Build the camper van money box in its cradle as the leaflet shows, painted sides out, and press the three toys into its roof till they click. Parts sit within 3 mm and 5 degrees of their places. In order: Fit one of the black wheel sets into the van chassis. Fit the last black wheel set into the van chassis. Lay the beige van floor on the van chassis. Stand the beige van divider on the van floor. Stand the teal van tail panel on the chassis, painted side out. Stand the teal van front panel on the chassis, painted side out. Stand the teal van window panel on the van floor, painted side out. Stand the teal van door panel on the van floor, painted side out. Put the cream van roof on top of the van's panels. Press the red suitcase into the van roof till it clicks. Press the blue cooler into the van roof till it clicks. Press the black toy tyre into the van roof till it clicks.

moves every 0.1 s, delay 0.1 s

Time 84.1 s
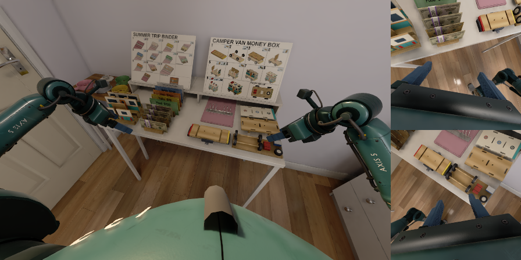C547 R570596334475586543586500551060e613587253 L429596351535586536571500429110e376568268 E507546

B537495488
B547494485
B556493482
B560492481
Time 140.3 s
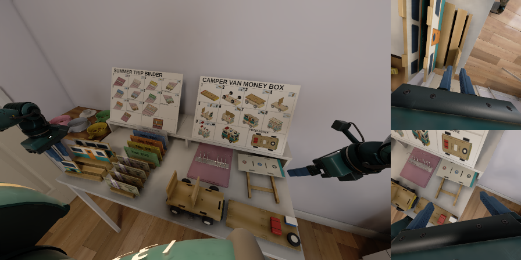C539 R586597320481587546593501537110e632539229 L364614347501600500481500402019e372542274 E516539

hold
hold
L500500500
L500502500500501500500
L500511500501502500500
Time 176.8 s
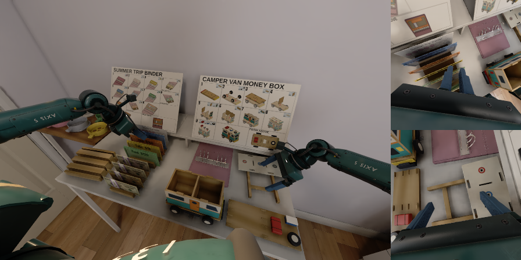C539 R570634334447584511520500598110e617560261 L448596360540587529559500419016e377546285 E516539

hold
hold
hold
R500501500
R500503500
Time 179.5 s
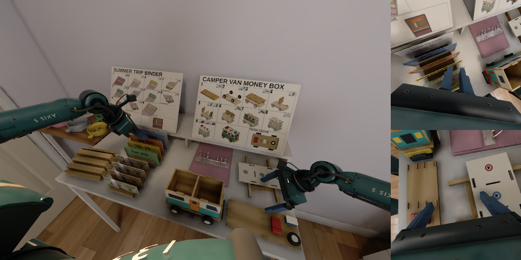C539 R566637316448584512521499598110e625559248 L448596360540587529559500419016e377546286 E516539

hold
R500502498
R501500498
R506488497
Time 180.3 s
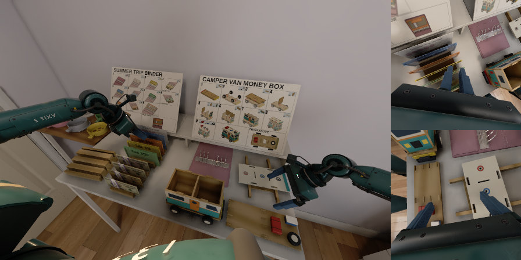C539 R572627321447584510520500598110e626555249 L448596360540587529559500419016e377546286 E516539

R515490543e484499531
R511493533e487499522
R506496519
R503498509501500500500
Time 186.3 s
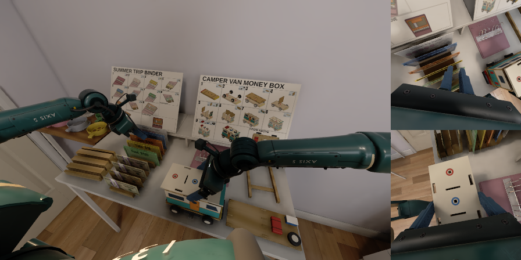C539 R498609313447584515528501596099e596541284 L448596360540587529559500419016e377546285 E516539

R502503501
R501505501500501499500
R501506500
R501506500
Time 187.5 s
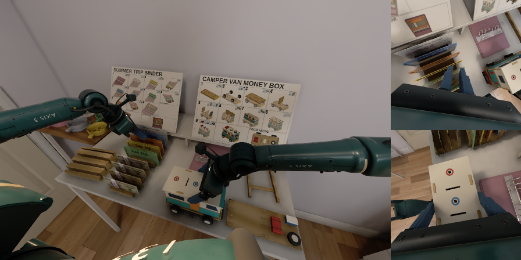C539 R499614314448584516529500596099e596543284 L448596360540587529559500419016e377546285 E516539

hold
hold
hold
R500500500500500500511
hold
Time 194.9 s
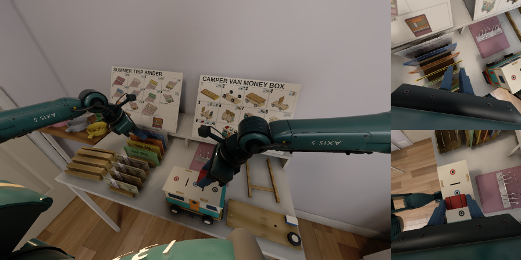C539 R497595314456589513529501596047e591529285 L448596360540587529559500419016e377546285 E516539

R455483514
R467498510
R481515506
R492528503
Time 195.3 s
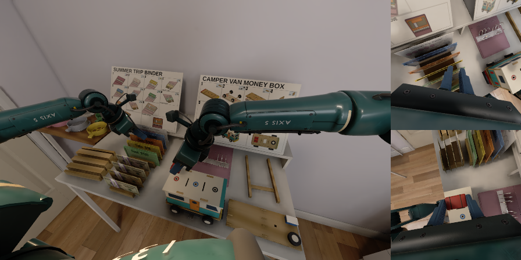C539 R483592318455589513529501596047e578530291 L448596360540587529559500419016e377546286 E516539

R499534501
R500527500
R501516500
R501507500
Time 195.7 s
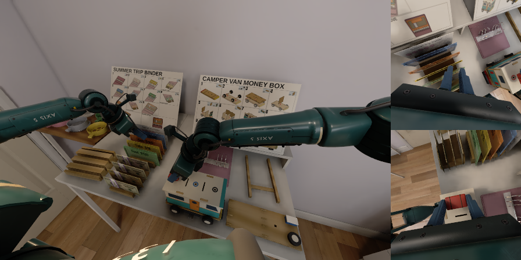C539 R481604318455588513529501596047e576536292 L448596360540587529559500419016e377546285 E516539

hold
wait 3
R500501501
R501504501500499499500
R501506500
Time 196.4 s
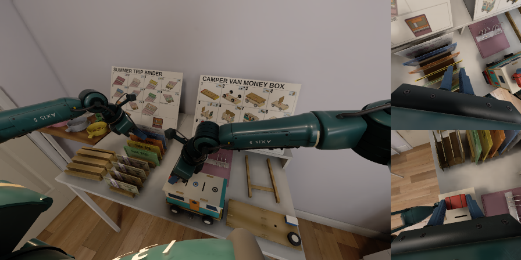C539 R481606319455588513529500596047e576536292 L448596360540587529559500419016e377546286 E516539

R501505500
R500505500501500500500
R500506501
R500506500
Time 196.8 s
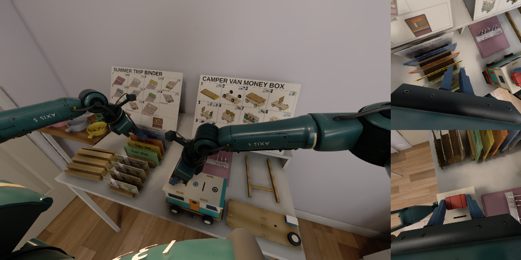C539 R482609319456589514528499596047e576538292 L448596360540587529559500419016e377546286 E516539

R500505500
R500505500
R500507500
R500509500
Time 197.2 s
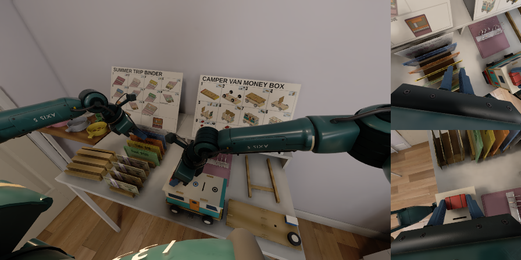C539 R482610319455588514528500596047e576538293 L448596360540587529559500419016e377546286 E516539

R500500500500500500500
hold
hold
hold
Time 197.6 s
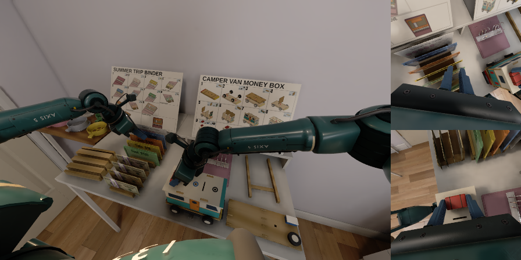C539 R482610319455588513528500596047e576538292 L448596360540587529559500419016e377546285 E516539

hold
hold
R500501500500500499511
hold
hold
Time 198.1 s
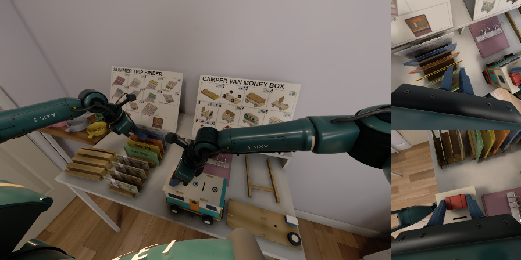C539 R482610319456589513528500596056e575538292 L448596360540587529559500419016e377546286 E516539

hold
hold
hold
R506485498
R512470497
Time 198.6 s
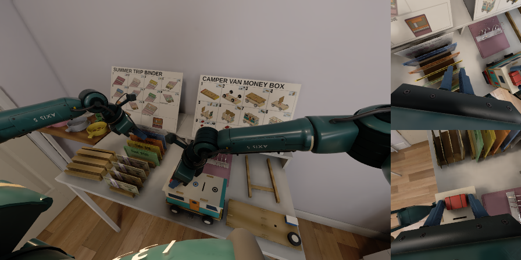C539 R483607318456589513528500596058e577537292 L448596360540587529559500419016e377546285 E516539

R513464497
R514469496500500500497
R525487494
R538506491
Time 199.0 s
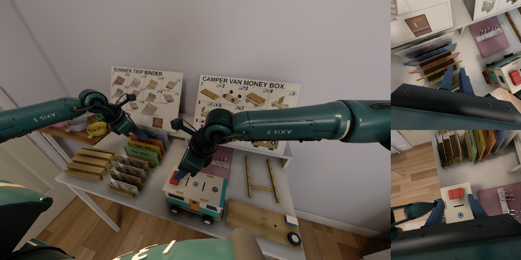C539 R491596317456589514528499596055e586530288 L448596360540587529559500419016e377546285 E516539

R546516489e541504480
R547518489500500501496
R547518489
R547519489500500500497
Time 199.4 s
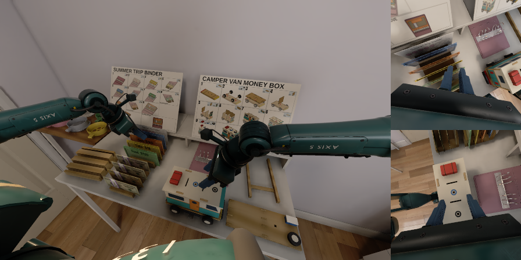C539 R511603312455588514528499596051e604534278 L448596360540587529559500419016e377546285 E516539

R546518489
R547519489
R547518489e528507466
R548519489499501500495e526506464
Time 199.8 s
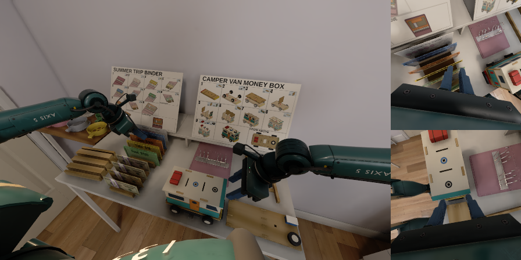C539 R532611307455588514528499596048e618538263 L448596360540587529559500419016e377546285 E516539

R547518489
R547518489
R547518489
R547518489500500500495
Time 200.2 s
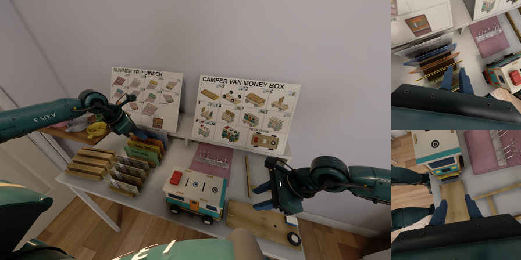C539 R552619302455588514529500596043e628543246 L448596360540587529559500419016e377546285 E516539

R547518489
R547518489
R547518490
R545517490500500500497e504503476
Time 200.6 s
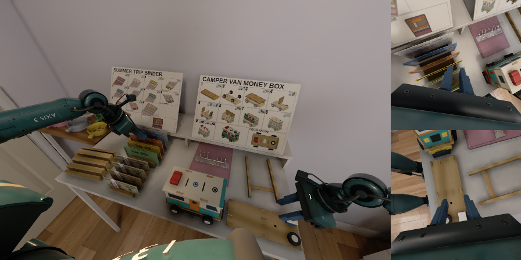C539 R576628297454588514529500596035e632546231 L448596360540587529559500419016e377546285 E516539

R533513492e502500485
R520508496
R509504498
hold
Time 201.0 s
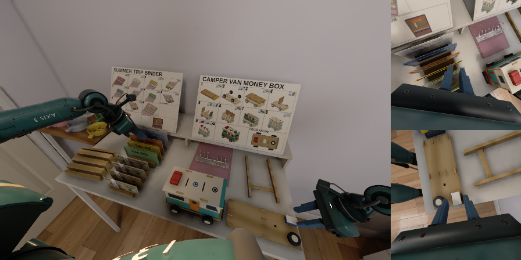C539 R583631295454588514529500596035e633546226 L448596360540587529559500419016e377546285 E516539

hold
hold
hold
R497510501
R494519502499500499500
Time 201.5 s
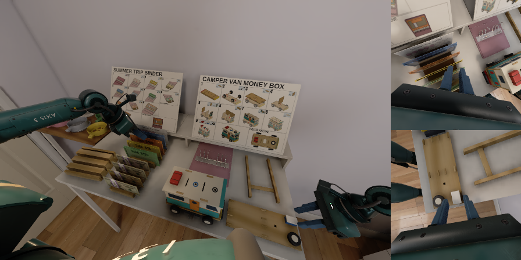C539 R583633295454588514529500596035e633547227 L448596360540587529559500419016e377546286 E516539

R494520502
R494515502
R497508501
hold
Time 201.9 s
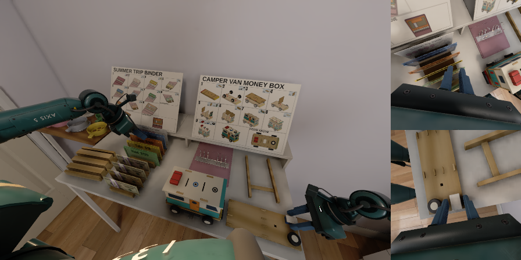C539 R581639296455588513529501596035e632549231 L448596360540587529559500419016e377546286 E516539

R500500500
R500500500500500500465
hold
hold
hold
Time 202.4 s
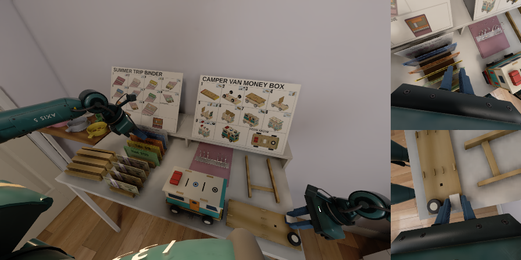C539 R581639296455588513529501596022e632549231 L448596360540587529559500419016e377546286 E516539

hold
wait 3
R500493500
R499484500
R497473500500501500500
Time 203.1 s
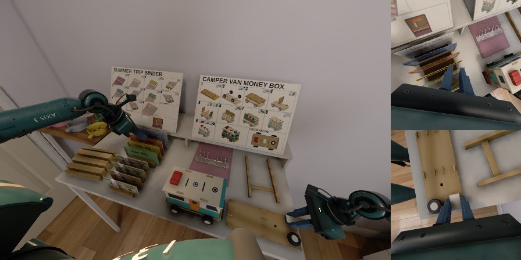C539 R581637295455588513529501596022e632548230 L448596360540587529559500419016e377546285 E516539

R493465501500503500500
R483471504500509501500
R473480507500515501500
R468486509500517500500e499492514
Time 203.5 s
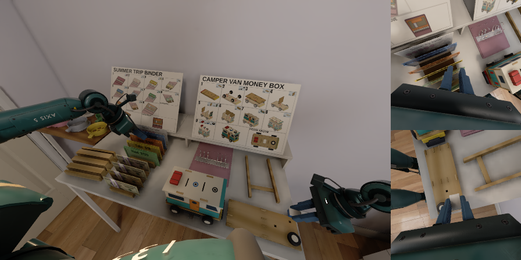C539 R575625297457588518539501592022e633545228 L448596360540587529559500419016e377546286 E516539

R467487509500518500500
R467488508500519500500
R467488508500519501500
R466488508500519501500
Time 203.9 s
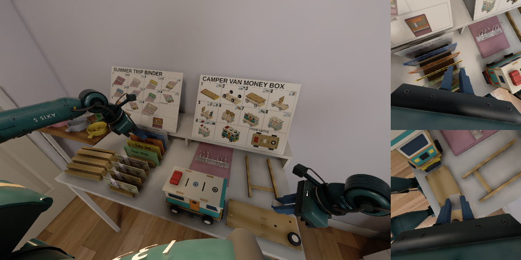C539 R561619301463588529562500578022e631542237 L448596360540587529559500419016e377546286 E516539

R467488508500518500500
R468487509500518500500
R467487509500519501500
R467488508500519500500e477503543
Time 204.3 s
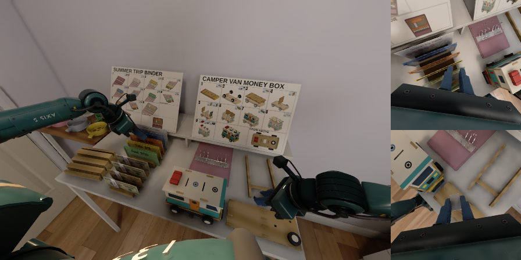C539 R546613304473588538581500559022e625544253 L448596360540587529559500419016e377546286 E516539

R468488507500519500500e472501544
R467487508500519500500e469500544
R467488507500518500500e465501542
R468488507500518500500e461501539
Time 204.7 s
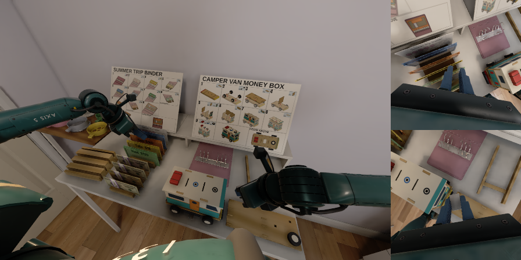C539 R532607308484588544594500534022e611544272 L448596360540587529559500419016e377546286 E516539

R468488507500519500500e458501536
R468488507500519500500e454499533
R468488507500518500500e454499528
R467488507500518500500e452497525
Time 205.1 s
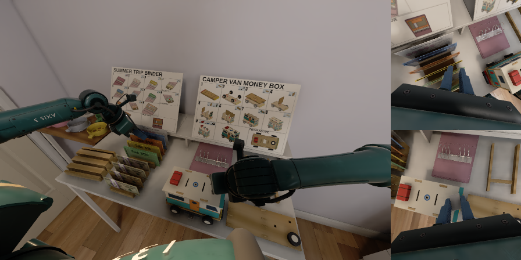C539 R516602311499588547600500503022e591544286 L448596360540587529559500419016e377546286 E516539

R468488507500518500500 Le500500500
R469489506500518500500
R472493505500517501500
R480508503500511501500
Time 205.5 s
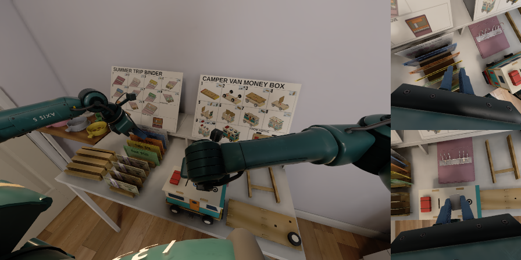C539 R502597314512589545597500476022e571543294 L448596360540587529559500419016e377546286 E516539

R489520502500505500500
R497521501
R500514500
R500506500
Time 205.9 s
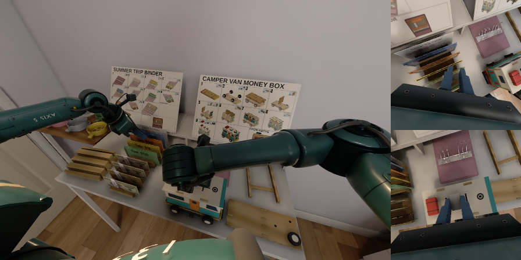C539 R500604314514588545596499471022e567547294 L448596360540587529559500419016e377546285 E516539

R500502500
hold
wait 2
R500502500
R500504500
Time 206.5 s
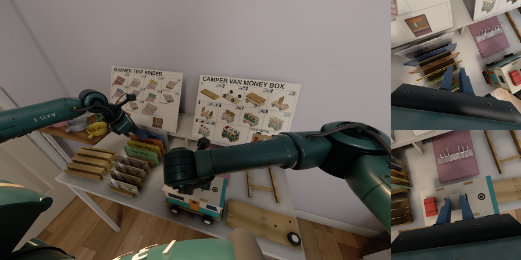C539 R500606314514589544596500471022e567548294 L448596360540587529559500419016e377546286 E516539

R499505500
R499505500
R500506500
R500506500
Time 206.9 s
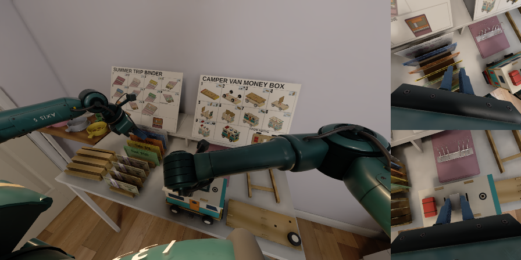C539 R499608314514588545596500471022e566549294 L448596360540587529559500419016e377546285 E516539

R500506500
R500506500
R500507500
R500508500
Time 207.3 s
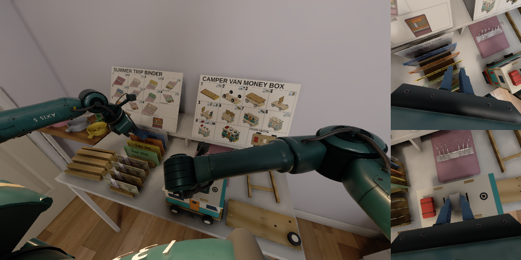C539 R499609315514588545596500471022e566550294 L448596360540587529559500419016e377546286 E516539

R500500500
hold
hold
hold
hold
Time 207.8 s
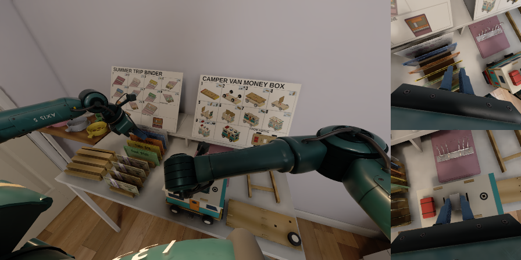C539 R499609314513588545596500471022e566550294 L448596360540587529559500419016e377546286 E516539

hold
R500501500499500500511
hold
hold
hold
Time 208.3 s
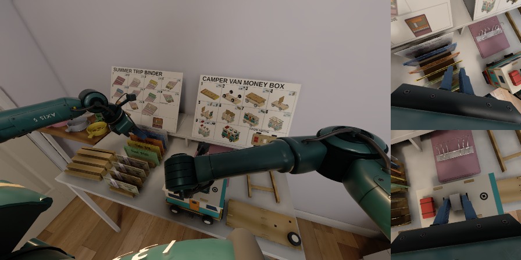C539 R499609314513589544596500471033e567550294 L448596360540587529559500419016e377546285 E516539

hold
hold
R499485494
R497470489
R500465489500499500500
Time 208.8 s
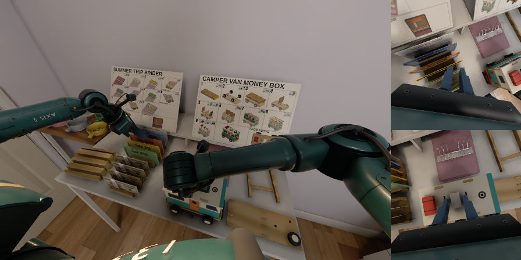C539 R499603312513589544596500471033e566547294 L448596360540587529559500419016e377546285 E516539

R507469491500497499503e509478500
R522488491500492499500e526484496
R535508488500487500500e544496490
R542519486499484500500e554505484
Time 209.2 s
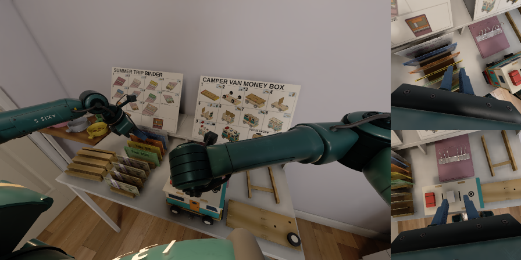C539 R507598308508589546598500483036e577542292 L448597360540587529559500419016e377546286 E516539

R544520485499484500503e556505478
R543520485500484500500e556504472
R543520485500484500500e556504465 Le501502500
R544520484499484500500e555504457 Le500501499
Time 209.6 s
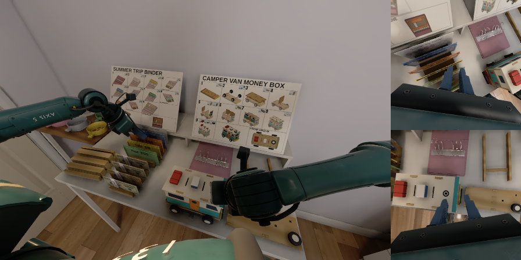C539 R527606301497589546600500508039e602543279 L448595360540587529559500419016e377546285 E516539

R543520484499484500503e551502450
R542521484500484500500e548502443
R543520484500484500500e543501437 Le500498500
R543520484500484500500e535498433
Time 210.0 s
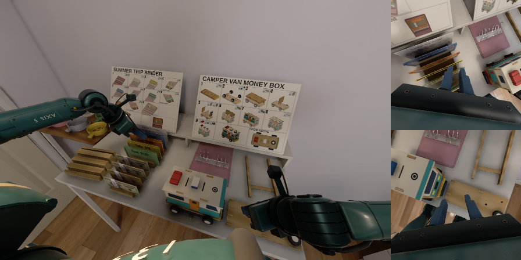C539 R545615294486589543595500532042e624544255 L448596360540587529559500419016e377546285 E516539

R544520484500484500504e527500429
R544520485500484499500e519507428
R544520484500484499500e511506432
R545521484500484500500e505503437
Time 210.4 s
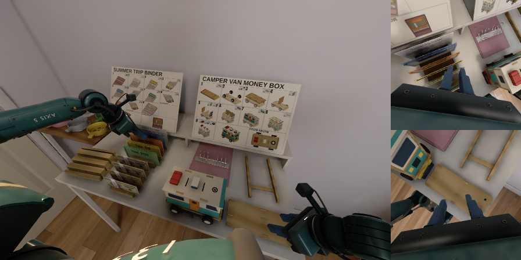C539 R565624287476589538584500554046e633546224 L448596360540587529559500419016e377546286 E516539

R542519485500485500500e500501451
R532514489500488499500e498500469
R518508494500492499503
R508504497
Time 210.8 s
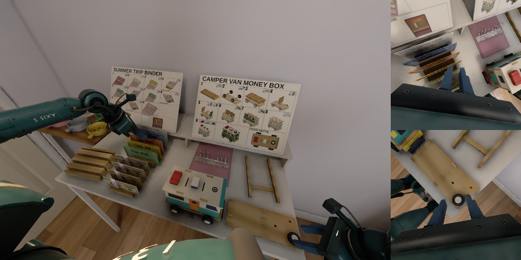C539 R578630282469589534574500568049e633546209 L448596360540587529559500419016e377546286 E516539

hold
hold
R500500500
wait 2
R498510502
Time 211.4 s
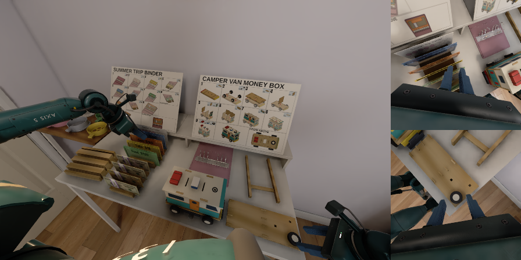C539 R579631281470589533573500568049e633546208 L448596360540587529559500419016e377546285 E516539

R496519504
R495520504
R496515504
R498508502
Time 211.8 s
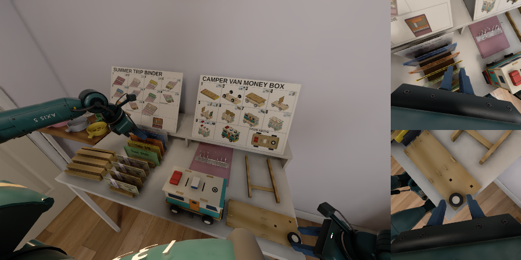C539 R577638283469589533573500568049e633548216 L448596360540587529559500419016e377546285 E516539

hold
R500500500
R500500500500500500460
R500500500500500500460
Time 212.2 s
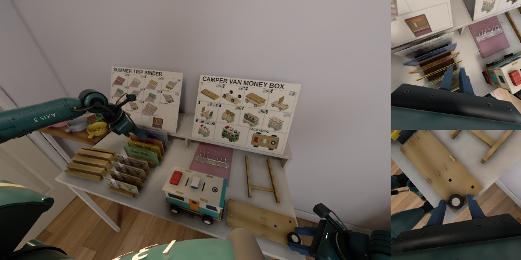C539 R577639283470589533573500568043e633548216 L448596360540587529559500419016e377546285 E516539

R500500500500500500460
R500500500500500500465
hold
hold
R500493500
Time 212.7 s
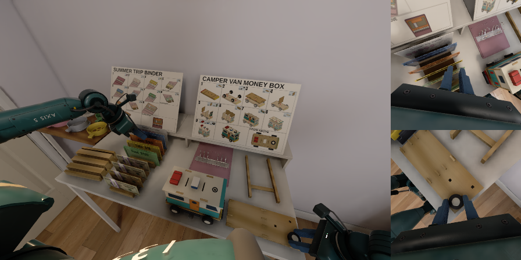C539 R577639283470589533573500568033e633548216 L448596360540587529559500419016e377546285 E516539

R497485501
R485478506
R471473512
R461472517
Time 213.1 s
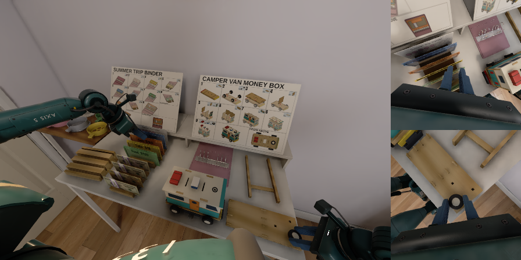C539 R571630286470589533573500568033e633547218 L448596360540587529559500419016e377546286 E516539

R456474518
R455475519500499500500
R455476518e488498553
R455476519e484494555
